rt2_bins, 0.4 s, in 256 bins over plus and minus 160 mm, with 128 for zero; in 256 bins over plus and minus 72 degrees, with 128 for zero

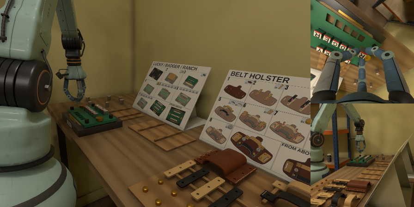R 248 349 109, 1 1 -100, 8 100 1, 17, tips 0 -16 146, 15 8 146, -15 7 146. Base. Camera -112 -523 337, 68 68 -27, 71 -70 3

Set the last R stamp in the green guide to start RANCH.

0 117 120 105 129 127 124 250 128 128 128 128 128 128 128 128 128 128 128 128
